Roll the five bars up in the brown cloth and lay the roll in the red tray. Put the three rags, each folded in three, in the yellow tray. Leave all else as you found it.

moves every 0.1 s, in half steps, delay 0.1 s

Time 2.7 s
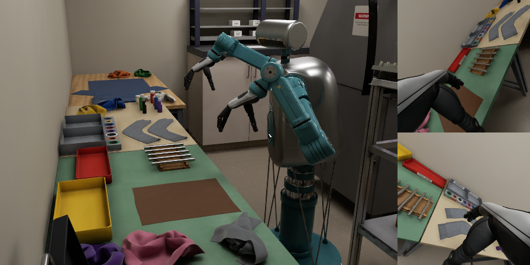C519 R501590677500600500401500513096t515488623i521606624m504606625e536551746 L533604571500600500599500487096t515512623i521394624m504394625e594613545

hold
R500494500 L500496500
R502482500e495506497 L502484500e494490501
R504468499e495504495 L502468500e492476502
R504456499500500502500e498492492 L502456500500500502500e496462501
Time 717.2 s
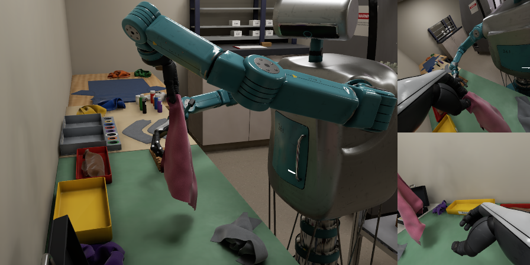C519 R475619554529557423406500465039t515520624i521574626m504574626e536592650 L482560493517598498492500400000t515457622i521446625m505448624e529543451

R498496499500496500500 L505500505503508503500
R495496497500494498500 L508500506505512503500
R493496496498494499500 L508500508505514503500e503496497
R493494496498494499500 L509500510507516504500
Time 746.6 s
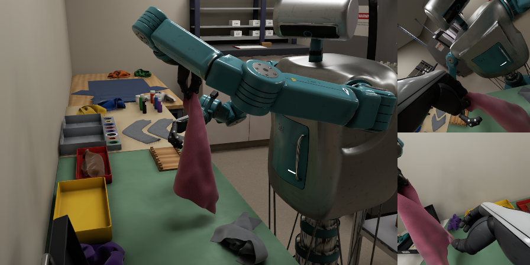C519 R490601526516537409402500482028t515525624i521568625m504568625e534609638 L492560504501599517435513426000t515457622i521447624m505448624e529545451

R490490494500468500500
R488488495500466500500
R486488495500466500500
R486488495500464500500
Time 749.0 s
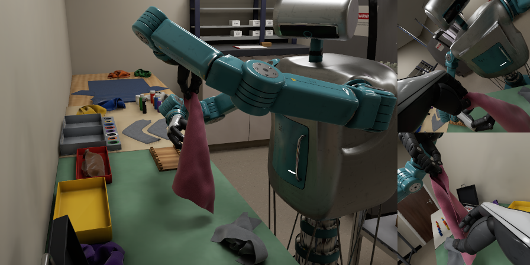C519 R498599514574537444439500421028t515525624i521568625m504568625e512602622 L492560504501599517435513426000t515457622i521447624m505448624e529545451

R505518497
R505518497
R505516497
R505516497
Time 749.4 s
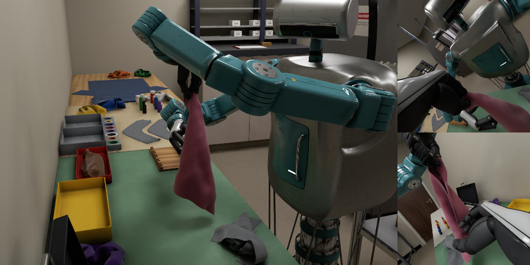C519 R499603514574537444439500421028t515525624i521568625m504568625e513604621 L492560504501599517435513426000t515457622i521447624m505448624e529545451

R504510499
hold
hold
hold
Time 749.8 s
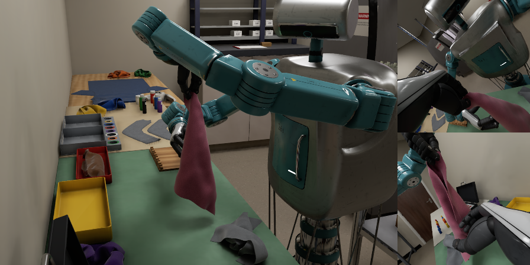C519 R500605513574537444439500421028t515525624i521568625m504568625e514605621 L492560504501599517435513426000t515457622i521447624m505448624e529545451

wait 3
R502500501
R505500505
R513500511
R521500518
R524500521
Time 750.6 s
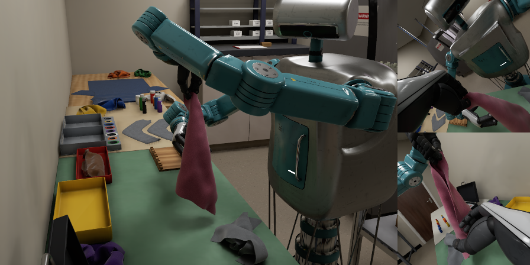C519 R502605515574537443439500421028t515525624i521568625m504568625e514605623 L492560504501599517435513426000t515457622i521447624m505448624e529545451

R523500525
R517500529
R512500532
R504498534
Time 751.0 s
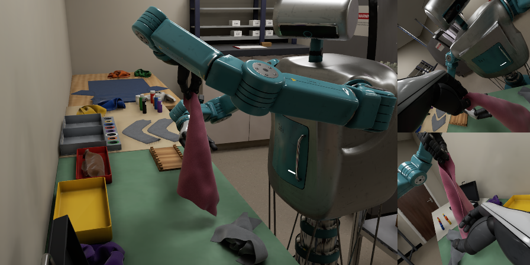C519 R506605521573537443439500421028t515525624i521568625m504568625e518604629 L492560504501599517435513426000t515457622i521447624m505448624e529545451

R496498534
R489498531
R482496529
R477492526
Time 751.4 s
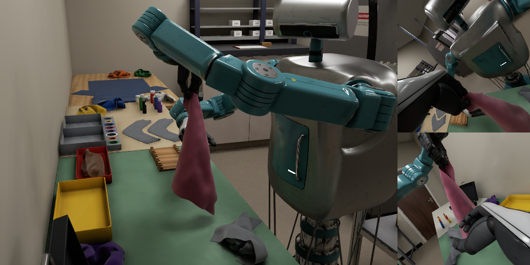C519 R505604528574537443439500421028t515525624i521568625m504568625e522602634 L492560504501599517435513426000t515457622i521447624m505448624e529545451

R475490523
R472490521
R470490522
R468490520
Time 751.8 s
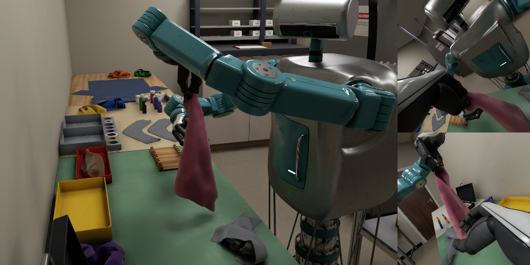C519 R499602533574537443439500421028t515525624i521568625m504568625e522600636 L492560504501599517435513426000t515457622i521447624m505448624e529545451

R472490519
R484494512
hold
hold
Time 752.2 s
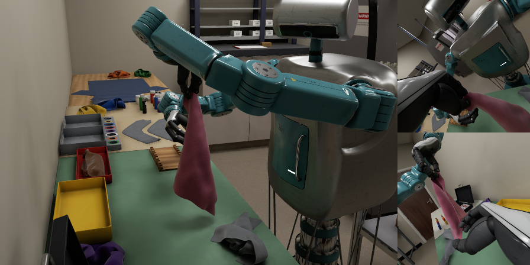C519 R495601536574537444439500421028t515525624i521568625m504568625e521599635 L492560504501599517435513426000t515457622i521447624m505448624e529545451

hold
hold
hold
hold
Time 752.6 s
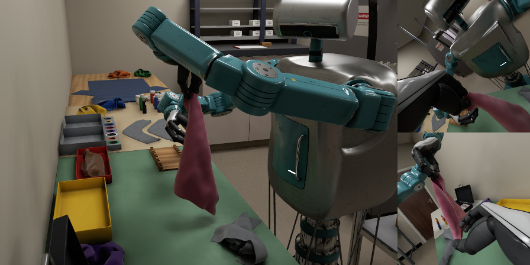C519 R495601536574537444439500421028t515525624i521568625m504568625e521599635 L492560504501599517435513426000t515457622i521447624m505448624e529545451

hold
hold
hold
hold
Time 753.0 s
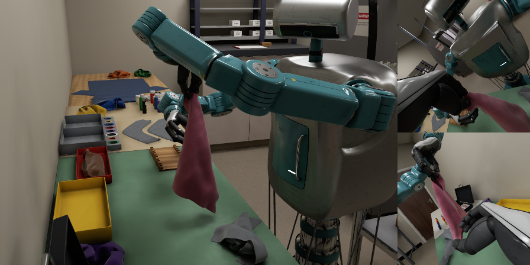C519 R495601536574537444439500421028t515525624i521568625m504568625e520599635 L492560504501599517435513426000t515457622i521447624m505448624e529545451

hold
hold
hold
hold
